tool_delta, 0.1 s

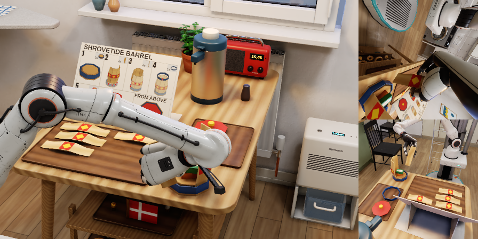R -19 865 1331, -3 47 88, -92 33 -21, 31, tips 21 31 176, 21 103 178, 9 64 89, -15 61 79, -31 59 72. Base. Camera 1772, 2 47 88, 100 -4 0

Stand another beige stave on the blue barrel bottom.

R508458513503512526485t500514497i501487498m500500500r500500500l501500501
